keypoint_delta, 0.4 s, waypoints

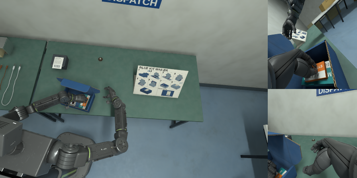R -81 1262 447, -70 69 19, 14 -13 98, 53, tips 12 6 105, 18 72 105, 4 72 105, -10 72 102, -23 74 91. L -255 1379 399, 15 99 3, -97 16 -17, 3, tips 13 -32 104, 17 -47 106, 4 -47 105, -10 -48 103, -23 -49 91. Base. Camera 2227, 11 93 36, 99 -12 0

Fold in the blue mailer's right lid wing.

R504504504495496497498496506t500500500i500500500m500501500r500500500 L500509500496500499505499501t499505501i500500500m500500500r500500500l500499500 B500500500
